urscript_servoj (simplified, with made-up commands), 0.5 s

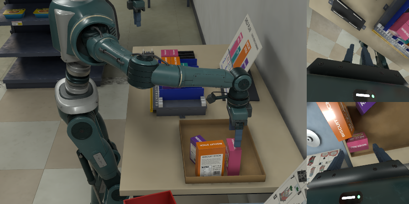R joints 101 76 -112 74 -84 79 12, 438 -560 1003, 1 0 -100, 25 97 0, 86. L joints 90 84 -78 131 98 -99 54, 315 330 1102, 0 0 -100, 12 -99 0, 24. Torso joints 479. Base. Camera -88 -1566 1797, 21 83 -51, 97 -26 -3
right: servoj([1.7604, 1.3254, -1.9611, 1.2955, -1.4709, 1.3803, 0.2042])
right: rq_move(56)
left: servoj([1.5755, 1.4665, -1.3587, 2.2859, 1.7152, -1.7340, 0.9466])
left: rq_move(199)
set_torso([0.479])
set_base([0.000, 0.000, 0.0000])

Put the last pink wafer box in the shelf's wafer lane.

right: servoj([1.7136, 1.2893, -2.0592, 1.2632, -1.4222, 1.2472, 0.1927])
left: servoj([1.5749, 1.4677, -1.3590, 2.2864, 1.7146, -1.7331, 0.9459])
set_base([0.000, 0.000, -0.0001])
